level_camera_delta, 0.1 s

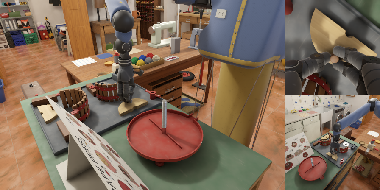R -90 471 808, 0 100 -1, -36 -1 -93, 2, tips 0 -14 176, 15 10 177, -15 11 177. Base. Camera 520, -2 49 87, 100 4 0

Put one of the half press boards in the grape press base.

R500469497500500500498t500517493i500488495m500487494 B500500500
